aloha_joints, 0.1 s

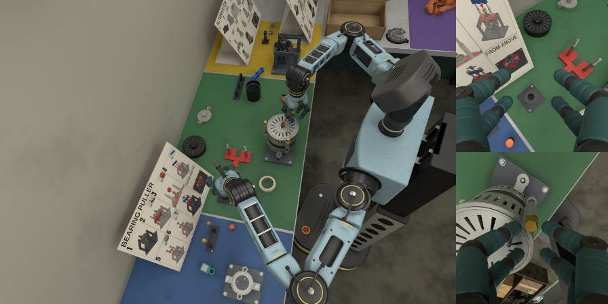R joints 87 45 -81 121 -85 94 31, 370 -106 177, -6 6 -100, -69 -73 0, 21, tips 19 -19 132, 19 19 131, -19 18 131, -19 -18 131. L joints 81 91 -75 126 -95 53 -78, 494 299 236, 61 -28 -74, -42 -91 0, 47, tips 19 32 131, 19 -32 131, -19 -32 131, -19 32 131. Torso joints 703. Base. Camera 168 585 1198, 32 -36 -88, -87 -48 -12
[1.415, 1.590, -1.312, 2.197, -1.653, 0.929, -1.355, 0.42, 0.019, 0.032, 0.131, 0.019, -0.032, 0.131, -0.019, -0.032, 0.131, -0.019, 0.032, 0.131, 1.512, 0.777, -1.420, 2.119, -1.476, 1.639, 0.536, 0.19, 0.019, -0.019, 0.132, 0.019, 0.019, 0.131, -0.019, 0.018, 0.131, -0.019, -0.018, 0.131, 0.703, 0.000, 0.000, 0.000]

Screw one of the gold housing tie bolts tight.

[1.415, 1.590, -1.312, 2.197, -1.653, 0.929, -1.355, 0.42, 0.019, 0.032, 0.132, 0.019, -0.032, 0.131, -0.019, -0.032, 0.131, -0.019, 0.032, 0.131, 1.508, 0.771, -1.407, 2.112, -1.460, 1.687, 0.093, 0.19, 0.019, -0.019, 0.132, 0.019, 0.018, 0.132, -0.019, 0.018, 0.131, -0.019, -0.018, 0.131, 0.703, 0.000, 0.000, 0.000]
